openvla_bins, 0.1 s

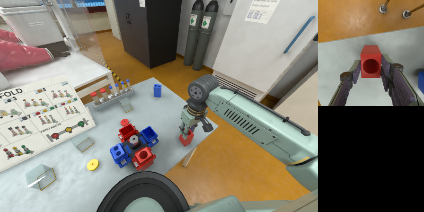R 133 117 519, 0 69 72, -88 34 -33, 38. Base. Head -17 46. Camera 550, 0 -70 -72

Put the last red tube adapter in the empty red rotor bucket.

128 125 125 128 128 128 1 128 128 128 128 128
